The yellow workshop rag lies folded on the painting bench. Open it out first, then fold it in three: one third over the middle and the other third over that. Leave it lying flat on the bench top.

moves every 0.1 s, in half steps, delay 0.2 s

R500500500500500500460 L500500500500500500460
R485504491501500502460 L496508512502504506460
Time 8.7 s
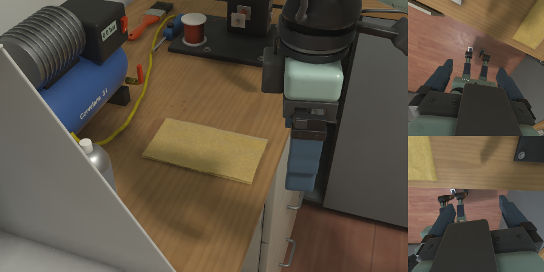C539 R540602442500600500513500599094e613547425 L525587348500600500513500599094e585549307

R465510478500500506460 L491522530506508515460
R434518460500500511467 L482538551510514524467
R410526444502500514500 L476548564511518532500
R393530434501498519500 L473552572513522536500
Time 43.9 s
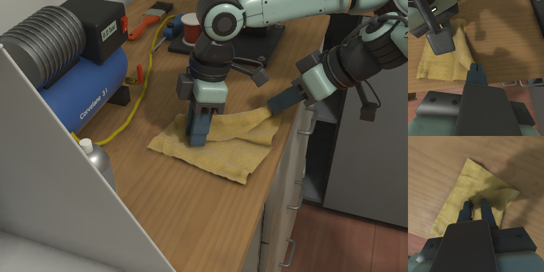C539 R493634412481598492478504597020e579574425 L529623421435570529555517581002e593552340

R487468512e487518499
R491484510500500500497
hold
R498498501500500500497
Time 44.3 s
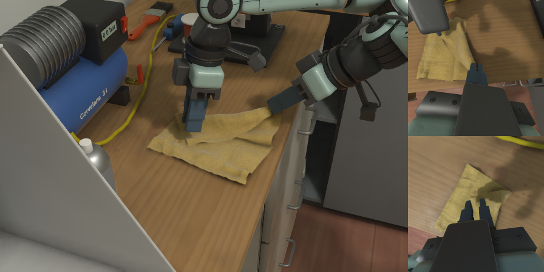C539 R491627413481598492478504597014e577575425 L528623421435570529555517581002e593552340

hold
R500500500500500500497
hold
R502502499500500500534
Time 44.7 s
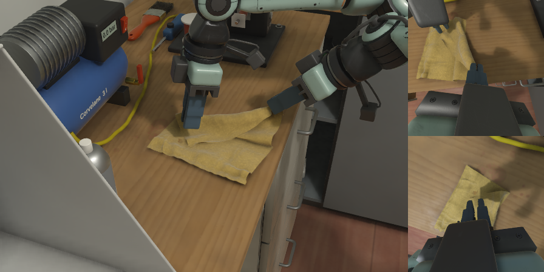C539 R491627414481598492478504597006e577576424 L529623421435570529555517581002e593552340

R507510495
R513522488
R514528488
R513530488
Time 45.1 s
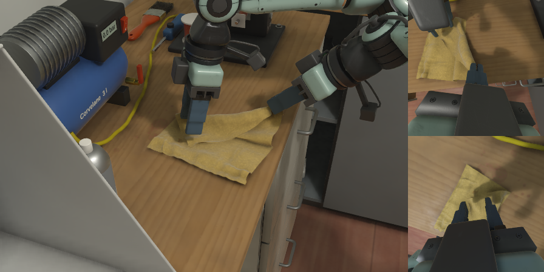C539 R492628413481598492478504597040e577576425 L529623421435570529555517581002e593552340

R507528495
R504526498
R502518499
hold
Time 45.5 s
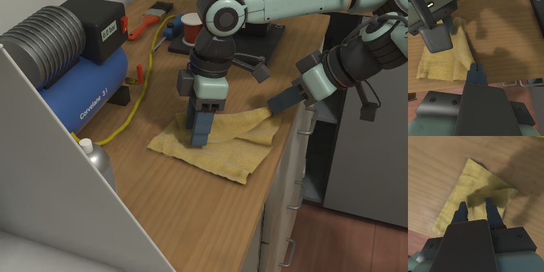C539 R493633412481598492478504597040e579575427 L529623421435570529555517581002e593552340

hold
hold
hold
R499502503500500500493
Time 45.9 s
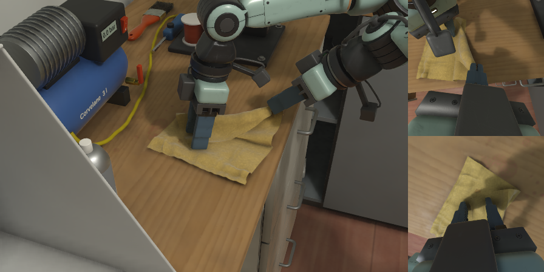C539 R494634412481598492478504598040e579575427 L529623421435570529555517581002e593552340

R499502507
R496502510500500500493
R496502512500500500493
R497500510500500500493
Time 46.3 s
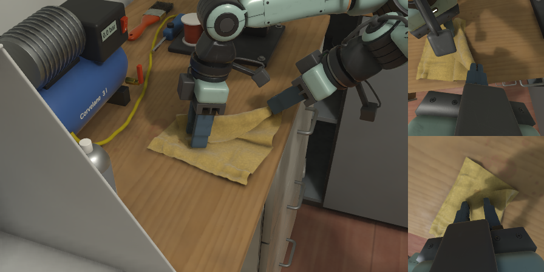C539 R493634412481598492478503597030e579575427 L529623421435570529555517581002e593552340

R499500507500500500493
R499500503500500500493
R498500501500500500493
R500500500500500500494
